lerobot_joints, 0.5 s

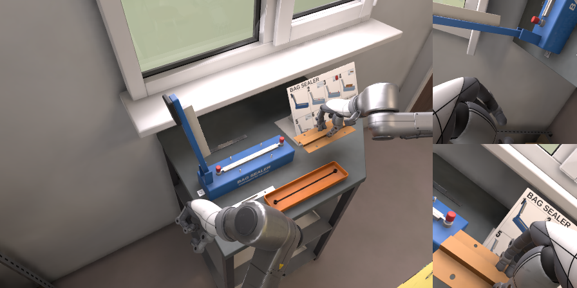R joints 12 68 -38 121 23 -58 62, 552 -390 832, 4 0 -100, 100 -5 4, 15, tips 16 35 134, 25 66 136, 6 66 135, -11 46 60. L joints 9 12 -50 126 -41 -110 19, 450 170 872, 10 57 -81, -100 7 -7, 9, tips 17 -33 122, 19 -69 123, 6 -47 80, -11 -44 71. Torso joints 732. Base. Camera 152 238 1506, 60 -32 -73, -52 -85 -5
{"right_j1.pos": 11.6, "right_j2.pos": 68.1, "right_j3.pos": -38.5, "right_j4.pos": 121.2, "right_j5.pos": 23.1, "right_j6.pos": -57.7, "right_j7.pos": 62.5, "right_grip.pos": 15, "right_thumb_x.pos": 15.9, "right_thumb_y.pos": 34.7, "right_thumb_z.pos": 134.3, "right_index_x.pos": 24.7, "right_index_y.pos": 66.2, "right_index_z.pos": 135.7, "right_middle_x.pos": 6.4, "right_middle_y.pos": 66.0, "right_middle_z.pos": 135.1, "right_ring_x.pos": -10.9, "right_ring_y.pos": 46.2, "right_ring_z.pos": 60.4, "left_j1.pos": 9.0, "left_j2.pos": 11.7, "left_j3.pos": -50.1, "left_j4.pos": 126.1, "left_j5.pos": -40.9, "left_j6.pos": -110.4, "left_j7.pos": 18.9, "left_grip.pos": 8, "left_thumb_x.pos": 16.8, "left_thumb_y.pos": -33.0, "left_thumb_z.pos": 121.8, "left_index_x.pos": 18.5, "left_index_y.pos": -69.3, "left_index_z.pos": 123.3, "left_middle_x.pos": 6.4, "left_middle_y.pos": -46.6, "left_middle_z.pos": 79.9, "left_ring_x.pos": -10.7, "left_ring_y.pos": -43.8, "left_ring_z.pos": 71.1, "t1.pos": 731.9, "forward.pos": 0.0, "left.pos": 0.0, "turn_left.pos": 0.0}

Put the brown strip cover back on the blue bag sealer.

{"right_j1.pos": 22.0, "right_j2.pos": 57.6, "right_j3.pos": -43.9, "right_j4.pos": 122.9, "right_j5.pos": 20.7, "right_j6.pos": -72.0, "right_j7.pos": 64.7, "right_grip.pos": 1, "right_thumb_x.pos": 17.4, "right_thumb_y.pos": 62.7, "right_thumb_z.pos": 123.3, "right_index_x.pos": 22.8, "right_index_y.pos": 51.3, "right_index_z.pos": 130.6, "right_middle_x.pos": 5.8, "right_middle_y.pos": 52.5, "right_middle_z.pos": 129.2, "right_ring_x.pos": -10.9, "right_ring_y.pos": 46.2, "right_ring_z.pos": 60.4, "left_j1.pos": 9.1, "left_j2.pos": 11.6, "left_j3.pos": -50.1, "left_j4.pos": 126.2, "left_j5.pos": -40.9, "left_j6.pos": -110.5, "left_j7.pos": 18.9, "left_grip.pos": 8, "left_thumb_x.pos": 16.8, "left_thumb_y.pos": -33.0, "left_thumb_z.pos": 122.2, "left_index_x.pos": 18.3, "left_index_y.pos": -68.3, "left_index_z.pos": 123.1, "left_middle_x.pos": 6.3, "left_middle_y.pos": -46.7, "left_middle_z.pos": 79.6, "left_ring_x.pos": -10.7, "left_ring_y.pos": -43.6, "left_ring_z.pos": 70.4, "t1.pos": 731.2, "forward.pos": -0.1, "left.pos": 0.1, "turn_left.pos": 0.0}
